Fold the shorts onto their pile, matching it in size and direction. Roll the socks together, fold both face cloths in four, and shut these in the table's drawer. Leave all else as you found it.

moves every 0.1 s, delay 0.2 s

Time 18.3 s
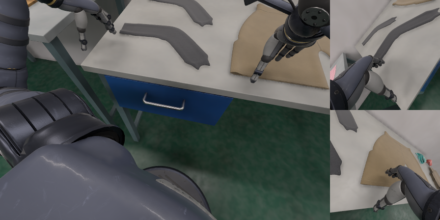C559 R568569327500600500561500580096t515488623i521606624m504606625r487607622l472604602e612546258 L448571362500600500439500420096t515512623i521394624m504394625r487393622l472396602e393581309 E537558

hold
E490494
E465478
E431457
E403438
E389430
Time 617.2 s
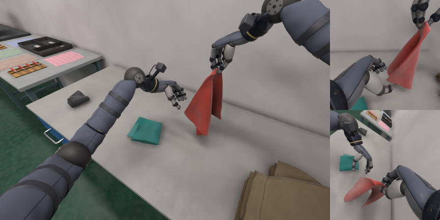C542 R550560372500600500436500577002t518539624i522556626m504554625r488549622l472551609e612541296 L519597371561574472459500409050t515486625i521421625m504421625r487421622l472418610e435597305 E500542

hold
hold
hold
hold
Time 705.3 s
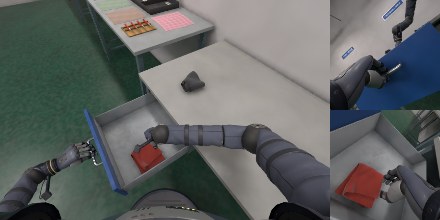C555 R487675322510598485445518581025t515527624i521567625m504567625r487568622l472569609e574605298 L418668307564565541446576465000t515460624i525448625m504448625r488445621l472444608e394614220 E500554

R504502495502500501500 L495496494m501507495
R503502495502500501500 L495495495i497514493l502505498
R503503495501499501500 L495495496i499515493r500504498
R503502496501499501500 L495495496499500499500i500515493
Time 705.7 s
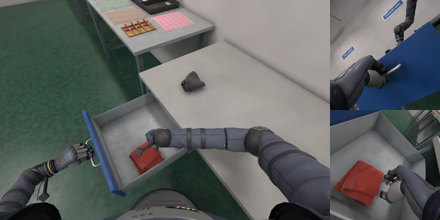C555 R488676320509599487445516582025t515527624i521567625m504567625r487568622l472569609e576607296 L417668306564565541446576465000t514459624i521447625m504449624r487445622l472444608e393613219 E500554

R502501497
Ll502504499
R501499499 Lt506462478i495517491r501505498l500499501
hold
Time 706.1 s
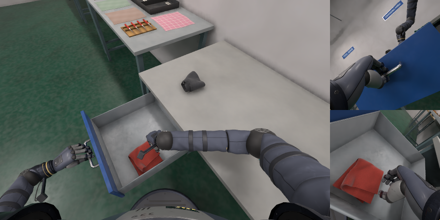C555 R489677319508599488444514581025t515527624i521567625m504567625r487568622l472569609e578607295 L415668305565564541446576465000t515460624i524449624m505450623r487446621l473444608e393613219 E500554

hold
L499495497
Re499492508
Re498484516
Re496480518
Re494479518
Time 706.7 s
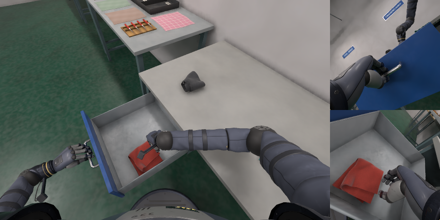C555 R489677319508599488444514582025t515527624i521567625m504567625r487568622l472569609e578606296 L415668305565564540446576464000t515459624i523449624m505450623r487446621l473442609e393613219 E500554

Re494482515
hold
hold
hold
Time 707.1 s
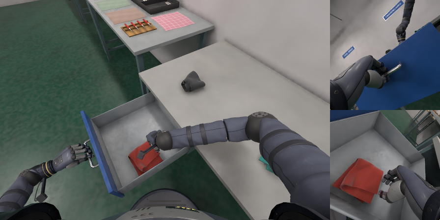C555 R489677319508599488444514582025t515527624i521567625m504567625r487568622l472569609e576597303 L415668305565564540446577464000t515459624i523449624m505450623r487446621l473442609e393613219 E500554

R501500498
R502502497501500501500
R502504497
R501504496501499501500
R501504496
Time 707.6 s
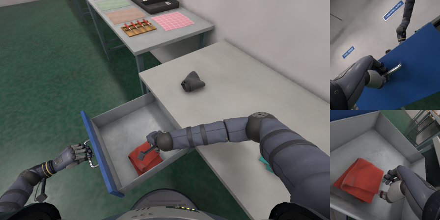C555 R489678318508599489444514582025t515527624i521567625m504567625r487568622l472569609e576598303 L415668305565564540446577464000t515459624i523449624m505450623r487446621l473442609e393613219 E500554

R502504496
R502504497501500501500
R501504497
R501505496501499501500
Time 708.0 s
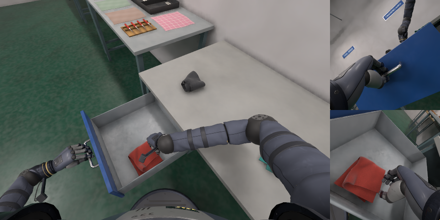C555 R490680317507599489443513581025t515527624i521567625m504567625r487568622l472569609e576599302 L415668305565564540446576464000t515459624i523449624m505450623r487446621l473442609e393613219 E500554

R501505496502499501500
R502504497
R502504497
R501505497501499501500e499500500
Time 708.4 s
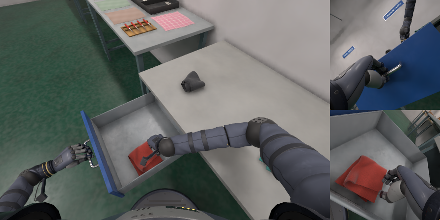C555 R490683316506599491442510581025t515527624i521567625m504567625r487568622l472569609e577601301 L415668305565564540446576464000t515459624i523449624m505450623r487446621l473442609e393613219 E500554

R501505497e499501500
R501504498
R501504497501500501500
R501504497
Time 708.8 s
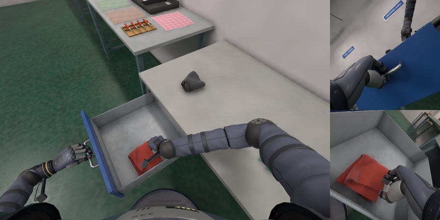C555 R490685315505600492441509580025t515527624i521567625m504567625r487568622l472569609e577602300 L415667305565564540446576464000t515459624i523449624m505450623r487446621l473442609e393613219 E500554

R501504498501500500500
R501504498501500500500
R501505498501500501500
R501505498501500501500
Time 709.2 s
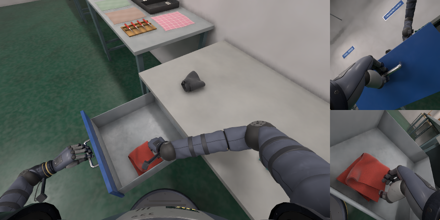C555 R490687315505600493441508581025t515527624i521567625m504567625r487568622l472569609e577603299 L415667305565564540446576464000t515459624i523449624m505450623r487446621l473442609e393613219 E500554

R501505498501500501500
R501504498
R501504498501500501500
R501504498
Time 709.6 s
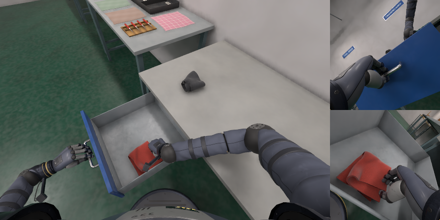C555 R490690314504600495441507580025t515527624i521567625m504567625r487568622l472569609e577605297 L415667305565564540446576464000t515459624i523449624m505450623r487446621l473442609e393613219 E500554

R501503498501500500500
hold
R501501499
hold
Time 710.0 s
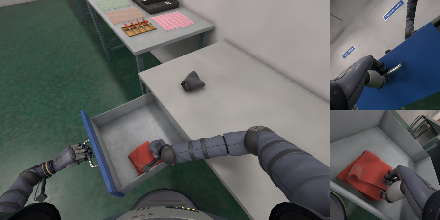C555 R490691314503600496441505581025t515527624i521567625m504567625r487568622l472569609e577606296 L415667305565564540446576464000t515459624i523449624m505450623r487446621l473442609e393613219 E500554

hold
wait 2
R500501499m500499500
R500502499
R501502499
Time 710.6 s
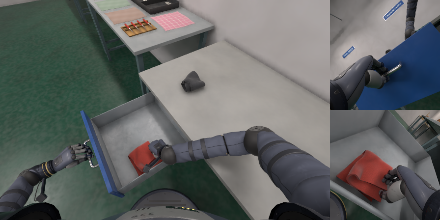C555 R490692314503600496441505581025t515527624i521567625m504567625r487568622l472569609e577606296 L415667305565564540446576464000t515459624i523449624m505450623r487446621l473442609e393613219 E500554

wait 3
R501501498
Rm499501500
hold
hold
R501501499
hold
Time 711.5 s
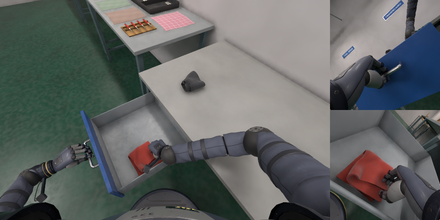C555 R490692314503600496441505581025t515527624i521566625m504567625r487568622l472569609e576607296 L415667305565564540446576464000t515459624i523449624m505450623r487446621l473442609e393613219 E500554

hold
Rm501501500
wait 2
R501501499t500504500i500496500m500496500r500494500l501495500
R500502500
R499501501t500504500i500496500m500496500r500494500l500495500
R499501501t500504500i500496500m500496500r500494499l500495500
R500502501i500496500m500496500r500494500l500495500
R499501502t500504500i500496500m500496500r500494500l500495500
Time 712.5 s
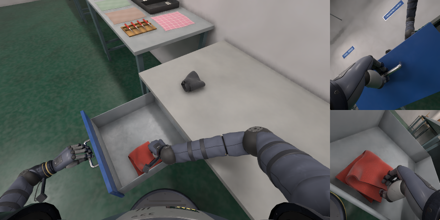C555 R489692315503600496441505581018t515530624i521562625m504563625r487562622l473564609e576607296 L415667305565564540446576464000t515459624i523449624m505450623r487446621l473442609e393613219 E500554

R499501502t500505500i500496500m500496500r500495500l500495500
R500502501t500505500i500497501m500496501r500494500l500495500
R500501501t500506500i500497501m500496501r500494500l500495500
Rt501507499i500496500m500496500r500494500l500495500
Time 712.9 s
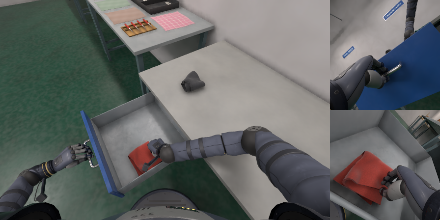C555 R489692316503600496441505581009t515533625i521557625m504557625r487554622l472558609e575607296 L415667305565564540446576464000t515459624i523449624m505450623r487446621l473442609e393613219 E500554

Rt501508500i500494500m500495500l500495500
Rt501508499i500494499m500495500l500496500
R501501499t502508500i500494499m500495500
Rt502509498i500496499m500498499
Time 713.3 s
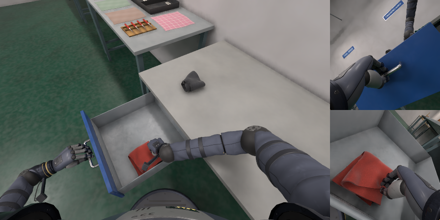C555 R488692316503600496441505581002t513536625i521553626m504553625r487547622l472552609e574607296 L415667305565564540446576464000t515459624i523449624m505450623r487446621l473442609e393613219 E500554

Rt502514496i499494498m500497498
Rt503519494i499491497m500495497
hold
hold
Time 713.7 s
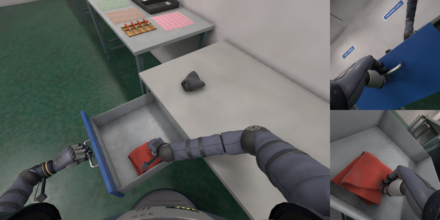C555 R488692317503600496441505581000t513536626i521552626m504551626r487547622l472549609e574607297 L415667305565564540446576464000t515459624i523449624m505450623r487446621l473442609e393613219 E500554

R500499500498500499500t503521493i499490496m501494497
R500495500496499497500t503522492
R500493499494499495500
R500491498493500495500i498489496
R500491496493501495500
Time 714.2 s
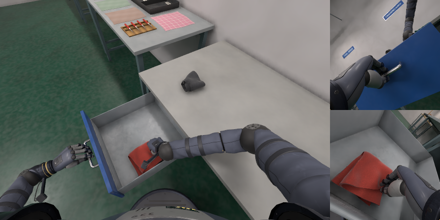C555 R488691317505600493441509580000t513538626i522552626m504551626r487547622l472549609e573605298 L415667305565564540446576464000t515459624i523449624m505450623r487446621l473442609e393613219 E500554

R501492495493502495500t504520493
R501494494493502495500
R502495494493502495500
R502497493492502495500
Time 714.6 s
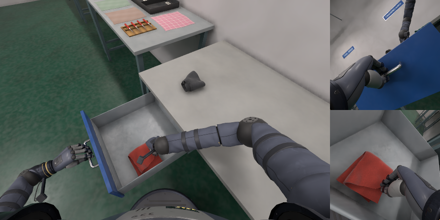C555 R488688315513597482443522579000t512538625i521551626m504551626r487547622l472549609e570601302 L415667305565564540446576464000t515459624i523449624m505450623r487446621l473442609e393613219 E500554

R502499492492502495500
R502501492493502495500e491497503
R503502493495503496500e492497502
R503502493496503497500e495500500
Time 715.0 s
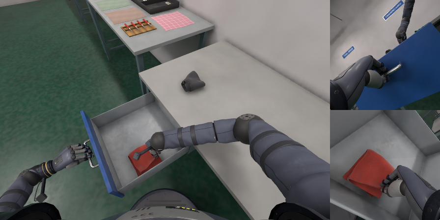C555 R489687312520593470448536577000t512538625i521551626m504551626r487547622l472549609e567600303 L415667305565564540446576464000t515459624i523449624m505450623r487446621l473442609e393613219 E500554

R503502493496502498500
R502501495
R501500498
R500500499500500500500
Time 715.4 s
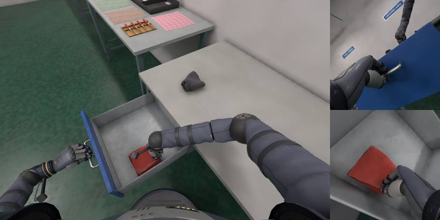C555 R490688308523590462453544576000t512538625i521551626m504551626r487547622l472549609e565600304 L415668305565564540446576464000t515459624i523449624m505450623r487446621l473442609e393613219 E500554

hold
R501499499
hold
R501501499500500499500
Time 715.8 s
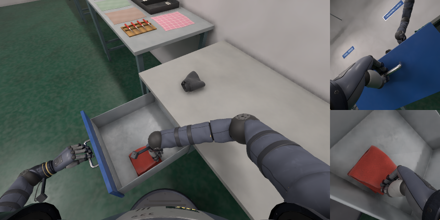C555 R490689308523589461453545576000t512538625i521551626m504551626r487547622l472549609e565600303 L415668305565564540446576464000t515459624i523449624m505450623r487446621l473442609e393613219 E500554

R501504498
R501505497
R502504498
hold
R501501499
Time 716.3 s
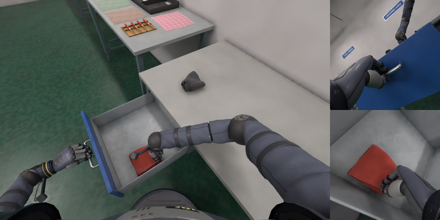C555 R490690308524589461454546576000t512538625i521551626m504551626r487547622l472549609e564601303 L415668305565564540446576464000t515459624i523449624m505450623r487446621l473442609e393613219 E500554

hold
hold
R501499497
R502499497t504514495i499495498m500499498r500504500l500503500
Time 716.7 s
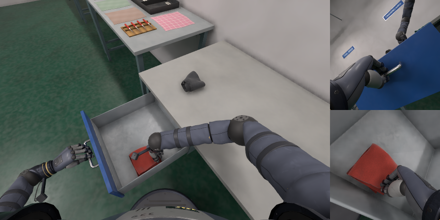C555 R491691308524589461454546576000t512538625i521551626m504551626r487547622l472549609e564601303 L415668305565564540446576464000t515459624i523449624m505450623r487446621l473442609e393613219 E500554

R502499497500501501500t503501498i500505500m500507499r500511500l499509501
R502498498t503492499i500511500m500513500r500513500l500515500
Rt503490499i500516500m500513500r500514500
R501497499t502489500i500515498m500511501r500510500l501506499
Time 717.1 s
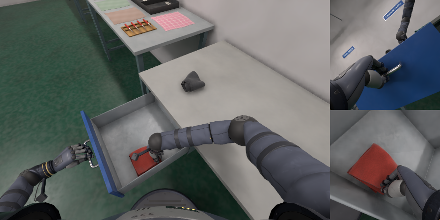C555 R491691307523589461454546576000t512538625i521551626m504553625r487551622l472553610e565601303 L415668305565564540446576464000t515459624i523449624m505450623r487446621l473442609e393613219 E500554

R501495499t501495500i500513498m500508500l501505500
R501492499t500499500i500509498
R501489499i500506499l500503500
R501486500i500501500m500499500
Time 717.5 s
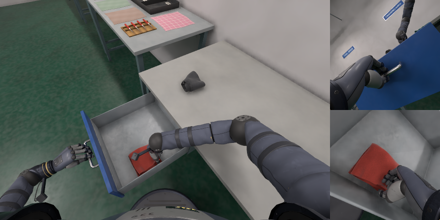C555 R491690307523589461454545576024t515527624i521566624m504567625r487565622l472565609e565601303 L415668305565564540446576464000t515459624i523449624m505450623r487446621l473442609e393613219 E500554

R500483500i500495502m500497500
R499479501i500494502m500496500
R499474502e502486509
R499468503e502482511
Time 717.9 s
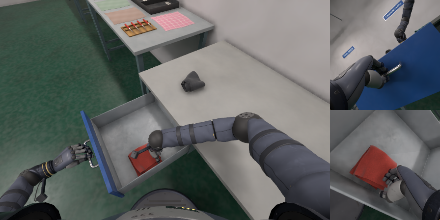C555 R491684307523589461454545576026t515528624i521570624m504568625r487566622l472568609e567599304 L415668305565564540446576464000t515459624i523449624m505450623r487446621l473442609e393613219 E500554

R498461504i500499500
R497459504
R498474502
R500491500
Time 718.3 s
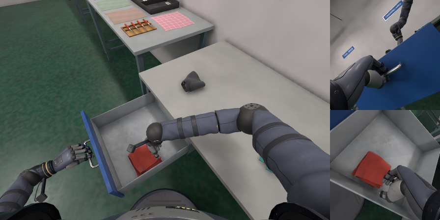C555 R490672308523589461454545576023t515528624i521566625m504565625r487566622l472568609e568592308 L415668305565564540446576464000t515459624i523449624m505450623r487446621l473442609e393613219 E500554

hold
hold
R501490498501499500500t500495500i500505500m500505500r500505500l500505500
R502477498t500489500i500511500m500511500r500511500l500511500
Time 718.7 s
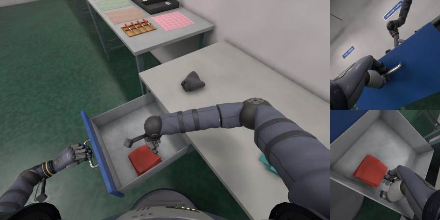C555 R489663310523589461454545576022t515528624i521565625m504565625r487566622l472568609e569589310 L415668305565564540446577464000t515459624i523449624m505450623r487446621l473442609e393613219 E500554

R504465499501498500500e506481508
R505456499501498501500t500494500e508476509
R507452500501498501500e511474508
R509452502502497501500
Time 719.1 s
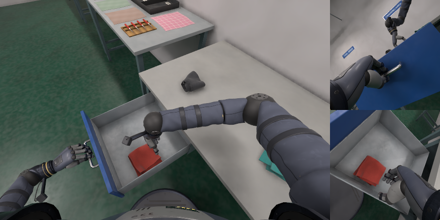C555 R490654310524590463452544576040t515519624i521575625m504574625r487575622l472577609e570584312 L415668305565564540446577464000t515459624i523449624m505450623r487446621l473442609e393613219 E500554

R512454505502496501500
R516457508502496501500
R525465514502496502500
R532473520502495502500
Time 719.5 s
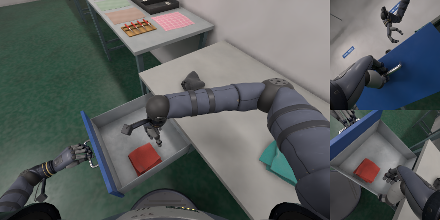C555 R493634311524591466448541575044t515517624i521576625m504576625r487577622l472578609e576573315 L415668305565564540446577464000t515459624i523449624m505450623r487446621l473442609e393613219 E500554

R536480524502496502500
R537484526503496502500e536485487
R538487526503496502500
R539487525502497502500
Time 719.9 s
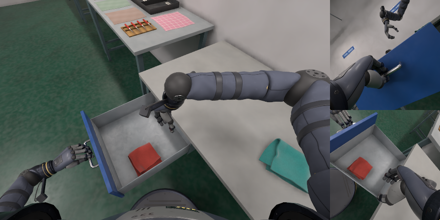C555 R504622319523593471443537573044t515517624i521576625m504576625r487577622l472578609e591565312 L415668305565564540446577464000t515459624i523449624m505450623r487447621l473442609e393613219 E500554

R540489525502497502500
R541490523503496502500
R543490518504496503500
R545491511504496504500
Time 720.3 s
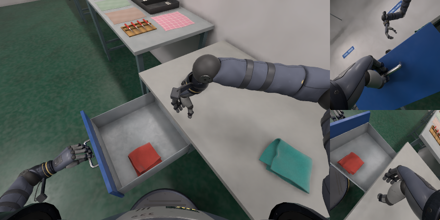C555 R523616332521595476437532571044t515517624i521576625m504576625r487577622l472578609e606561304 L415667305565564540446576464000t515459624i523449624m505450623r487447621l473442609e393613219 E500554

R548492504503496504500e534495466
R549493498503496503500e534492462
R549494493504496503500
R548495490503496503500
